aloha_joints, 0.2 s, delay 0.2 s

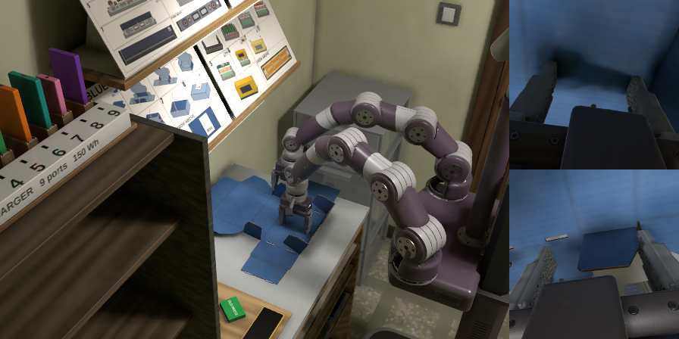R joints -10 48 21 63 -1 45 -79, 568 -101 46, 6 0 -100, 100 -1 6, 94. L joints -22 43 23 77 0 36 -69, 484 19 15, 0 0 -100, -100 1 0, 80. Torso joints 666. Base. Camera -89 1360 1347, 38 -70 -60, -88 -47 -1
[-0.379, 0.758, 0.407, 1.344, 0.002, 0.631, -1.206, 0.85, -0.173, 0.830, 0.367, 1.102, -0.009, 0.781, -1.379, 1.00, 0.666, 0.000, 0.000, 0.000]

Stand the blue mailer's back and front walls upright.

[-0.379, 0.781, 0.418, 1.337, -0.002, 0.598, -1.203, 0.85, -0.181, 0.698, 0.400, 1.220, -0.003, 0.789, -1.375, 1.00, 0.665, 0.000, 0.000, 0.000]
